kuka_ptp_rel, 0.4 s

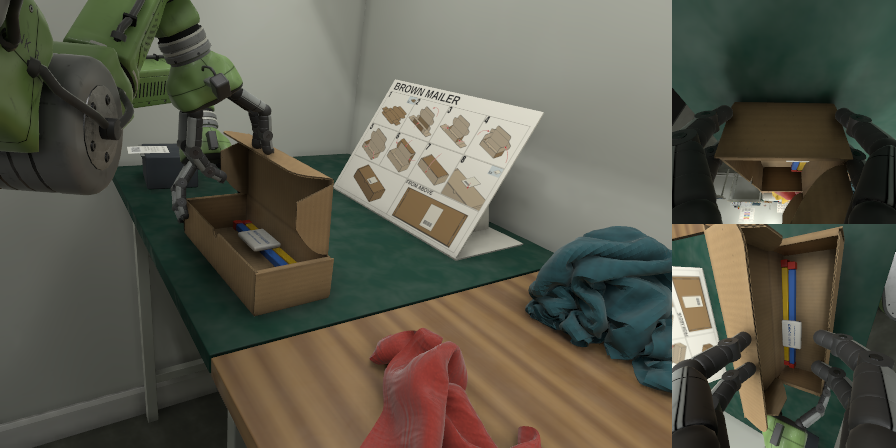R joints -43 -32 73 79 108 132 2, 430 -5 184, 42 -13 -90, -86 26 -44, 62, tips 18 -40 146, 18 38 147, -18 38 147, -18 -40 146. L joints 8 2 46 44 75 -131 -153, 504 139 40, -14 -48 -87, 96 -29 0, 104, tips 19 60 146, 18 -60 147, -18 -64 146, -18 65 146. Torso joints 750. Base. Camera -13 -538 371, 73 57 -38, 64 -76 9

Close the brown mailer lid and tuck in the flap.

R: PTP_REL {A1 12.00, A2 11.57, A3 11.82, A4 -23.65, A5 1.53, A6 17.34, A7 -19.86}
R: GRIP(57.6)
R: SET_thumb({thumb_x 0.0, thumb_y 1.0, thumb_z 0.0})
R: SET_index({index_x 0.0, index_y -0.4, index_z -0.1})
R: SET_middle({middle_x 0.0, middle_y -0.5, middle_z -0.1})
R: SET_ring({ring_x 0.0, ring_y -0.1, ring_z 0.2})
L: GRIP(104.4)
